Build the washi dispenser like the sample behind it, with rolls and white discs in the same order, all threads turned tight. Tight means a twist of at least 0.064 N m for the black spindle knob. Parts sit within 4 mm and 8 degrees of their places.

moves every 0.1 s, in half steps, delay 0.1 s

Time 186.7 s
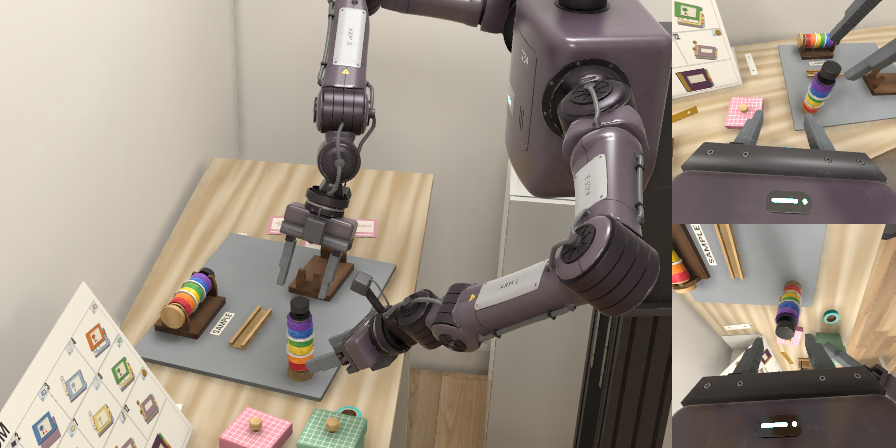C530 R486748622472590465595521478060e509650713 L493758593432561540550500586058e579668519

R506496510504436549500e507480522 L503452423493486487500
R508498511508438551500e505500530 L503458432495486488500
R508498511509440554500e504534549 L503470454496490491500
R510502512510442556500e508558564 L501482476
R507506513511444557500e509558554 L502492492
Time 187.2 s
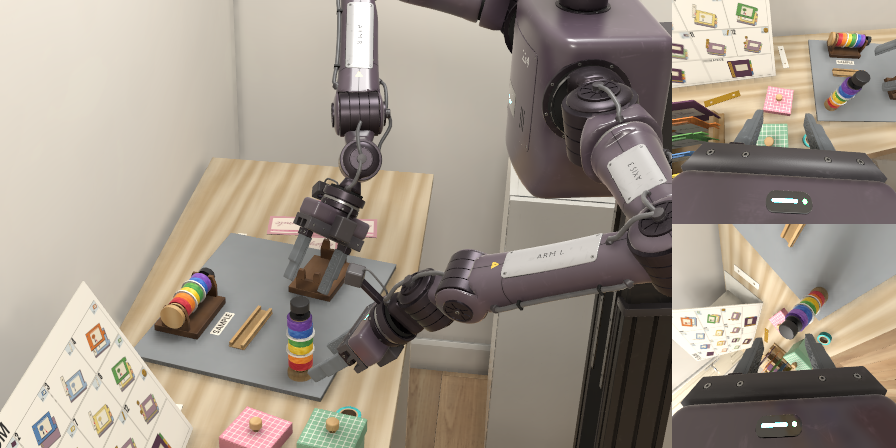C530 R487747624460576449572561534060e510649722 L494746574434570528539500592058e596661518

R508506511512448560500e509544536
R509506509514452561500e504526518 L502498501
R512510508516454562500e499518497
R507512508517458564500e496528491
R506518510518462567500e506564510
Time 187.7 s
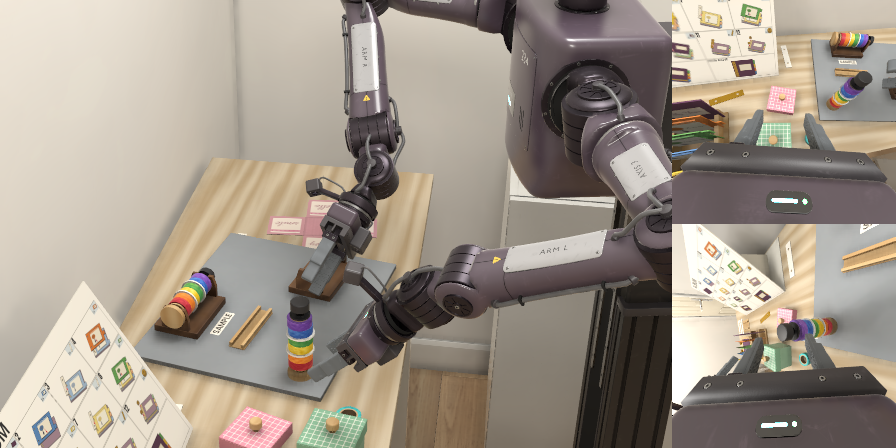C530 R489749627450558435508577563060e512659731 L494745573435571528539500592058e598661519

R506520510518464570500e516590522
R506524510519466573500e524596523
R507526508521470573500e531598518
R505532507523474574500e537598515
R506538505524478573500e545596509
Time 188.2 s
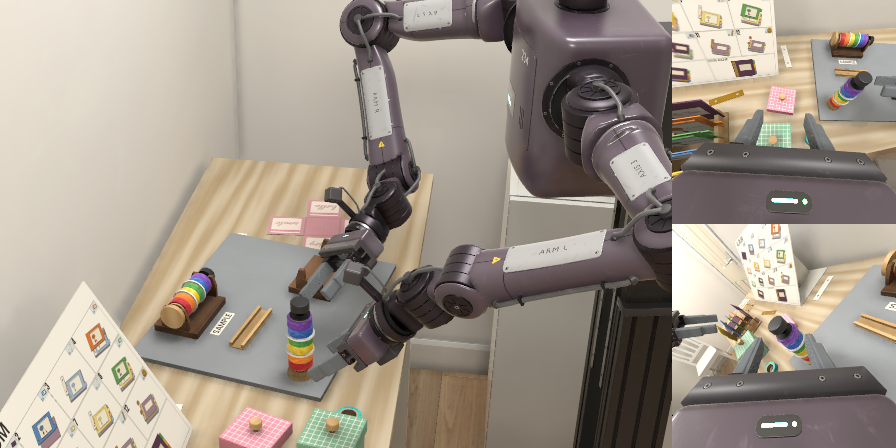C530 R491756629442535426443547567060e517681735 L494745573435571528539500592058e597661518

R504542504521482565500e547588504
R504544506514488547500e540570496
R504542506508494529500e530552490
R503532504e522534493
R502520501e515520497
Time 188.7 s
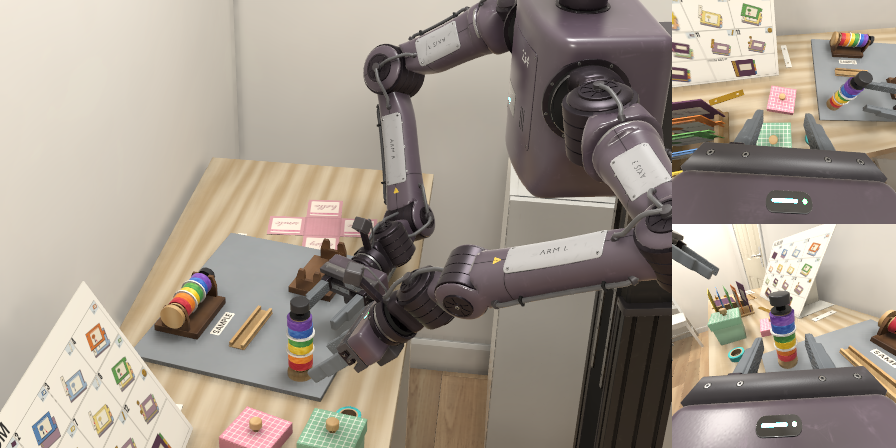C530 R491768630440518422421501561060e528702735 L494746573435571528539500592058e597661518

hold
hold
hold
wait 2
R501500503 L503498504
L502498505
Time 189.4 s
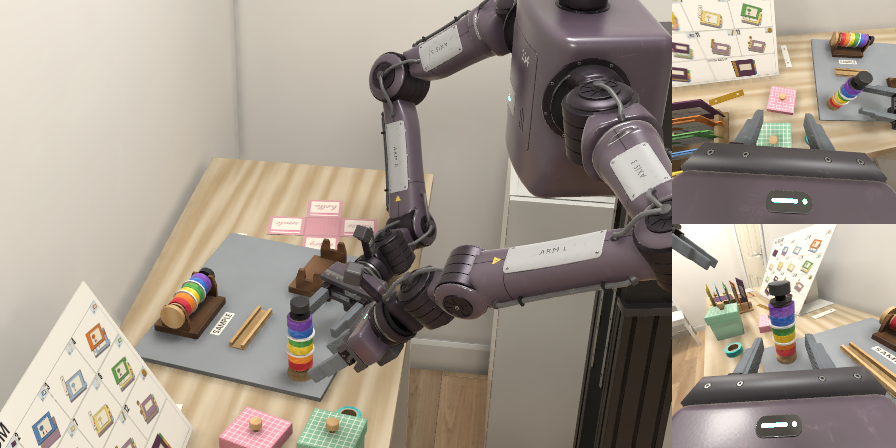C530 R491770630440517422421500561060e530704735 L494746573435571528539500592058e597661518

hold
hold
R497498496
R494500490e504508496
R489500486e507512495 L502498501
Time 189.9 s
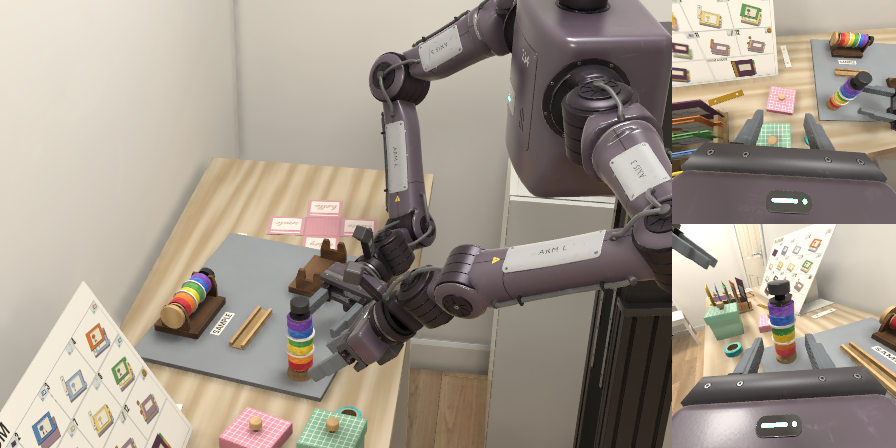C530 R491771630440518422421500561060e529704735 L494746573435571528539500592058e597661518

R487502482e505512491
R485502481
R487502482
R485500481
R487502482
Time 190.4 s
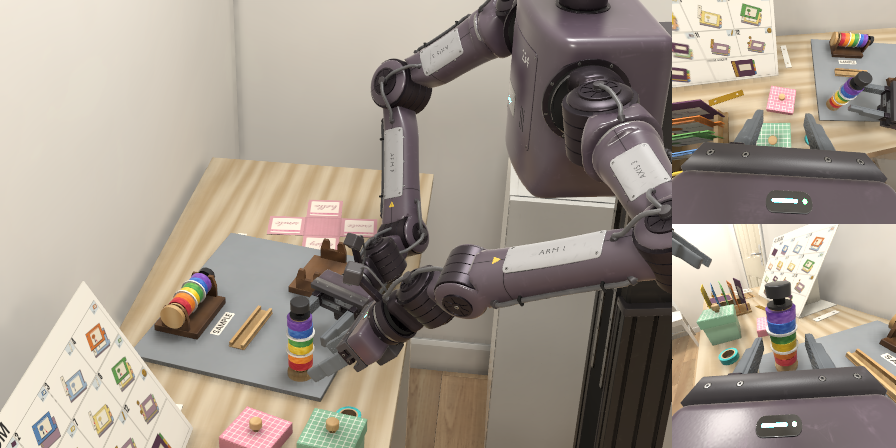C530 R487771624440517422421500561060e530707732 L494746573435571528539500592058e597661518

R489502486
R493500487
hold
hold
R501498503500500500478
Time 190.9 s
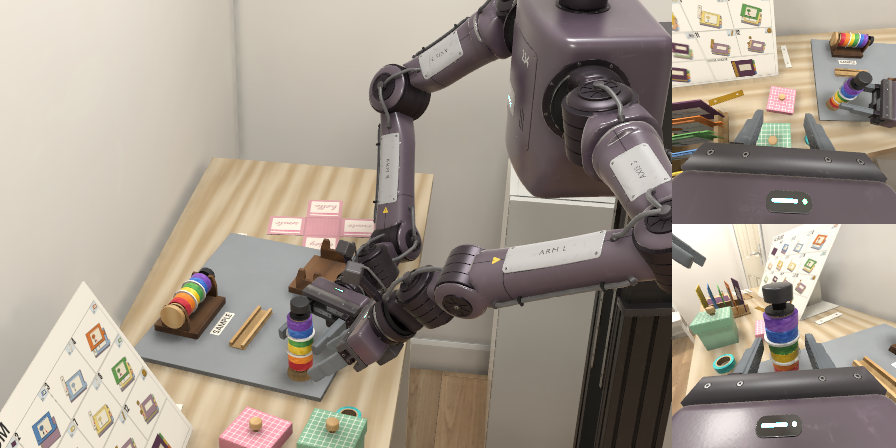C530 R484772620440517422421500561060e529708728 L494746573435571528539500592058e597661518

hold
R502498501
hold
hold
hold
hold
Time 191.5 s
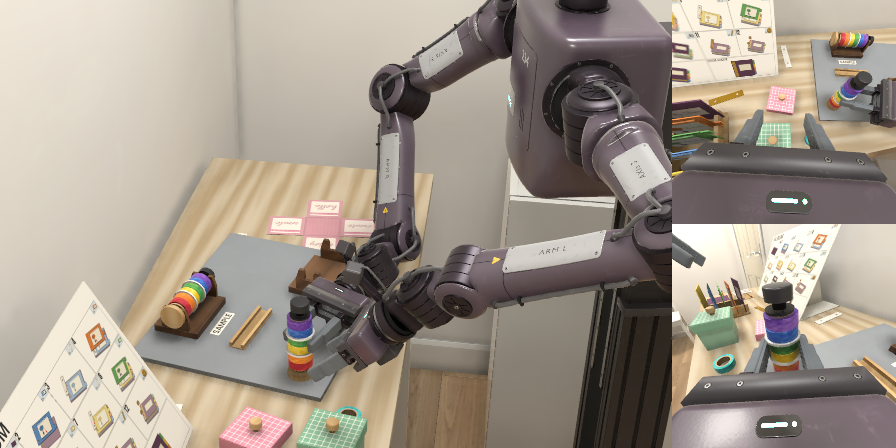C530 R484772620440518422421500561040e529708728 L494746573435571528539500592058e597661518

R503498504500500500496
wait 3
R502492501
R501484503499502497500
R502478505495506484500
R502478510491510469500
